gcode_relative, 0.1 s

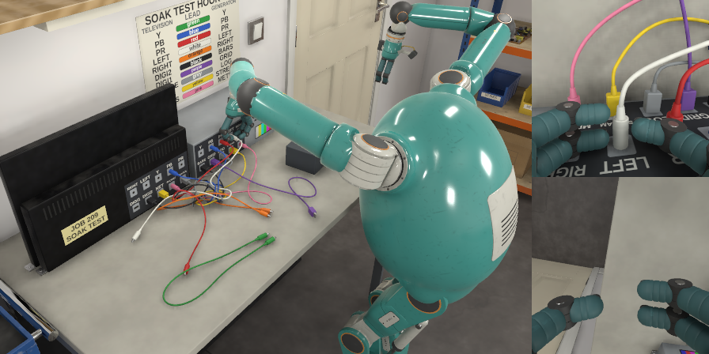R 344 -400 1052, 10 2 -99, -25 97 -1, 26, tips 0 -22 130, 12 21 131, -12 21 130. L 607 72 933, 4 13 -99, 6 99 14, 17, tips 0 18 129, 12 -16 130, -12 -16 131. Base. Camera -369 1118 1785, 52 -64 -57, -78 -63 1

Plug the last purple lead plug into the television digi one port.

T1 G91 G1 X0.0 Y0.0 Z0.0 A0.0 B0.0 C0.0 S26.4
T2 G91 G1 X-0.7 Y0.1 Z3.6 A0.0 B0.0 C0.0 S19.6
T2 M100 (thumb) 0.0 1.9 0.1
T2 M100 (index) 0.0 -1.5 -0.2
T2 M100 (middle) 0.0 -1.8 0.1
